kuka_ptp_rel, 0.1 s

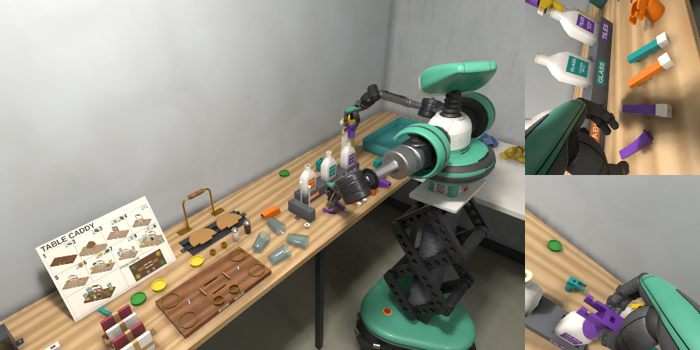R joints 70 37 -57 109 46 -94 55, 524 -98 283, -1 0 -100, 100 1 -1, 19, tips 15 27 124, 23 61 126, 6 61 126, -10 42 56, -22 42 51. L joints 84 82 -120 130 19 -30 25, 382 239 59, 32 23 -92, -59 81 0, 45, tips 15 -17 124, 24 -77 125, 6 -77 126, -10 -40 66, -22 -39 60. Torso joints 315. Base. Camera -483 1370 1100, 65 -55 -52, -68 -73 -7

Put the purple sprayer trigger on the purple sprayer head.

R: PTP_REL {A1 0.02, A2 -0.21, A3 0.02, A4 -1.12, A5 -0.13, A6 0.49, A7 -0.50}
R: GRIP(3.9)
L: PTP_REL {A1 0.01, A2 -0.04, A3 0.00, A4 -0.05, A5 0.04, A6 0.02, A7 -0.01}
